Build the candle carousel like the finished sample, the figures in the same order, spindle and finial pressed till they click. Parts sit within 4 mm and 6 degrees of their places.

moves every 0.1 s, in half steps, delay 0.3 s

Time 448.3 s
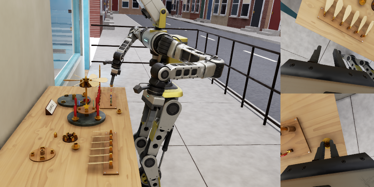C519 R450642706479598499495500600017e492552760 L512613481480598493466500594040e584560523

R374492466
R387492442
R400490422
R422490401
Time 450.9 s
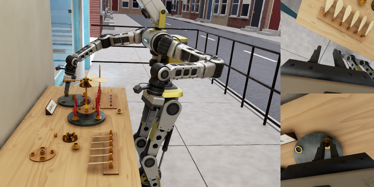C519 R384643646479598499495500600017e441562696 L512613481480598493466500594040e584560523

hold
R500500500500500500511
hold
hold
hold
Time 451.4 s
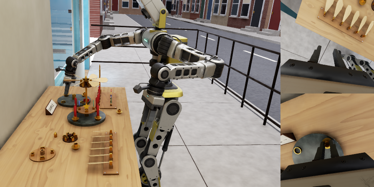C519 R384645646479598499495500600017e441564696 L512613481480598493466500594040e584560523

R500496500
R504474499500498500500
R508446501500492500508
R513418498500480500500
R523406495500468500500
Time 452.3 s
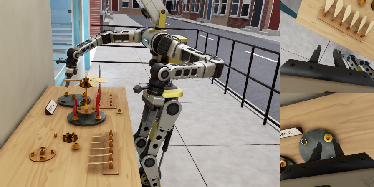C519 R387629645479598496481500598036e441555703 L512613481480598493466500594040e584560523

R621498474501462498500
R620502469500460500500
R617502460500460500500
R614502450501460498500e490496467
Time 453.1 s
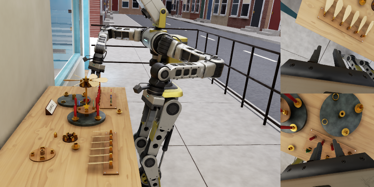C519 R435621633485598485427499568036e442548711 L512613481480598493466500594040e584560523

R589504414500460500500e496504395
R585510413498460499500
R580524413498456499500
R573542421500454500500
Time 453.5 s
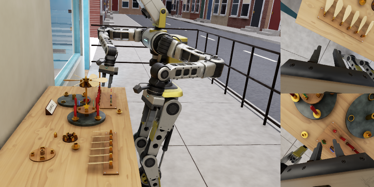C519 R456621617490598482411499545036e439549693 L512613481480598493466500594040e584560523

R547570450500458500500
R522588478498466499500
R506580494498478499500
R499556496500488500500
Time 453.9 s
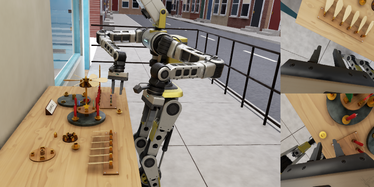C519 R474626599496598480401499513036e442554671 L512613481480598493466500594040e584561523

R499528497
hold
hold
hold
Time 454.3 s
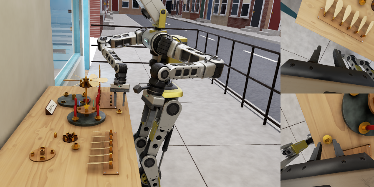C519 R477642595501598479400499495036e444563666 L512613481480598493466500594040e584561523

R500500500
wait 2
R501514498
R501528496499500497500
R501528496
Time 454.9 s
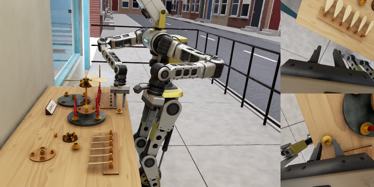C519 R477643595500598479400499495036e445564666 L512613481480598493466500594040e584561523

R499520497
R499510497
R501504498500500500475
R500500500
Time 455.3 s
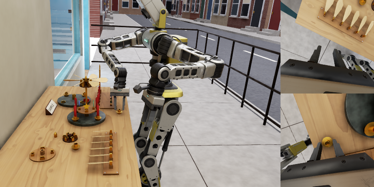C519 R477648595502598479400500495036e445567666 L512613481480598493466500594040e584561523

hold
hold
R500494500
R500472500500500500493
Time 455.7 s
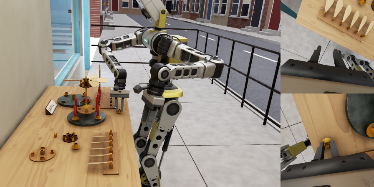C519 R477649594502598479400501495017e446568665 L512613481480598493466500594040e584561523

R500444500500500500504e491460501
R500414500
R497396503
R483396524
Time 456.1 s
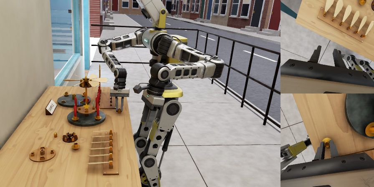C519 R477647594502598479400500495017e445566666 L512613481480598493466500594040e584561523

R466408550
R448438573
R434468589
R424490592
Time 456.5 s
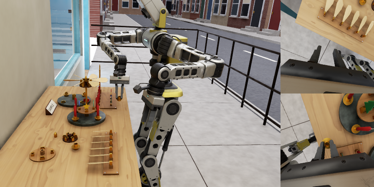C519 R475626596501598479400500495017e442553670 L512613481480598493466500594040e584560523

R414498585
R403502566e511492586
R390502549e511492561
R382502530
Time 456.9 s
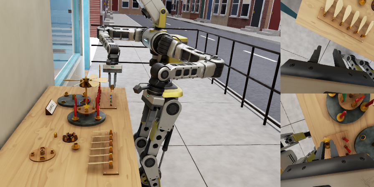C519 R464617612502598478400500495017e439547693 L512613481480598493466500594040e584560523

R379504514
R384520505
R394540500
R430572500
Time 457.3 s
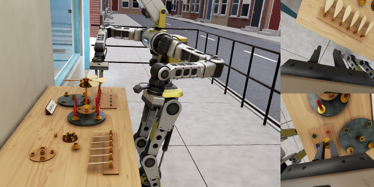C519 R439617625502598479400501495017e441546707 L512613481480598493466500594040e584560523

R468592500
R494584500
R500560500
R501530498
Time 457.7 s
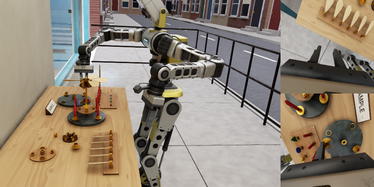C519 R418626626502598479400501495017e441553703 L512613481480598493466500594040e584560523

hold
hold
R502500501
hold
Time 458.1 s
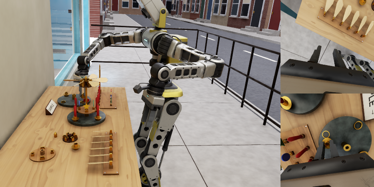C519 R417639626502598479400501495017e441560700 L512613481480598493466500594040e584560523

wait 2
R503504480
R502510463502500501500
R503514467
R500514481
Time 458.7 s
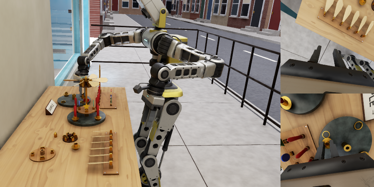C519 R417640626502598479400500495017e441560700 L512613481480598493466500594040e584560523

R500514494
R501514498
R500510500
hold
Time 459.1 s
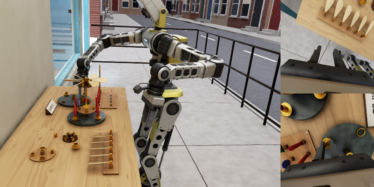C519 R417643620501598480400500495017e441562694 L512613481480598493466500594040e584560523

hold
hold
R499500502500500500511
hold
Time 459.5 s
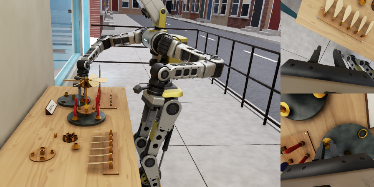C519 R417645619501598479400500495017e441564693 L512613481480598493466500594040e584560523

hold
hold
R501484503
R499458508
R491446533500506500512e497460539
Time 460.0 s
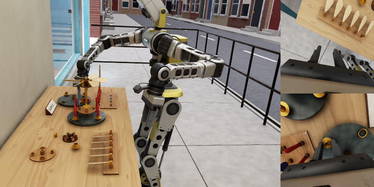C519 R417645620501598479400500495028e441564693 L512613481480598493466500594040e584560523

R474454569500518500500
R462468599500526500500
R457480614500530500500
R457486619500532500500
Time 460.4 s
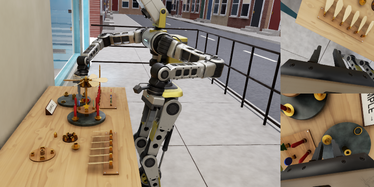C519 R416637623501598479400500496039e440559697 L512613481480598493466500594040e584560523

R459488619500534500500
R469486621500534500500
R486484622501536498500e544482581
R507480621501538498500e554476584
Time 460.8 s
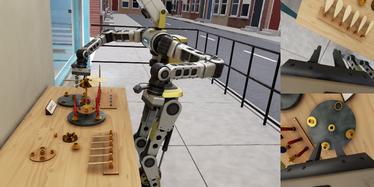C519 R408632646496598480402500518040e444555716 L512613481480598493466500594040e584560523

R530480618500538500500
R552478609502538501500
R570476598502536501500
R584478588500534500500
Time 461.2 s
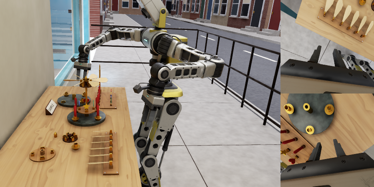C519 R404629669492598481409500541040e454551734 L512613481480598493466500594040e584560523

R592480582501532498500
R592478576501530498500
R590478571501530498500
R577482560501526498500
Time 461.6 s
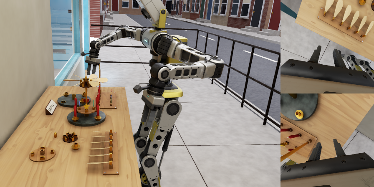C519 R419624694486598484425500567040e475549753 L512613481480598493466500594040e584561523

R557488545501518498500
R533494528500510500500
R513498513
R503500503
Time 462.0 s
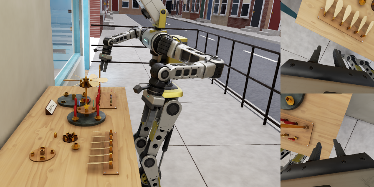C519 R438619709483598488442500581040e500551763 L512613481480598493466500594040e584560523

R500500500501500498500
hold
hold
B500500496
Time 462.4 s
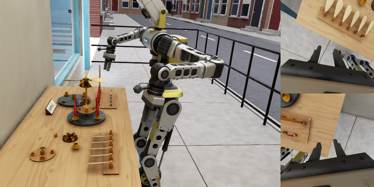C519 R442618713482598488445500584040e507551764 L512613481480598493466500594040e584560523

B503500484
B508500467
R499502502 L496500501 B512499451
B514499440
